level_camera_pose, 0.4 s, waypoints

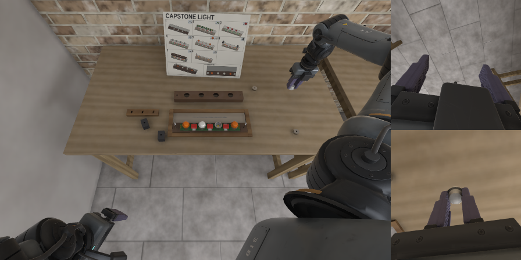R 481 641 575, 1 100 1, 100 -1 -1, 24. L -216 491 -47, 0 100 0, 45 0 89, 94. Base. Head -52 63. Camera 1567, 0 89 45, 100 0 0
R620660394501600501600499499024 L446623238500600500545500589094 B500500500 E500500

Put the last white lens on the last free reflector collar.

R587660377500600500600500500000 E501500
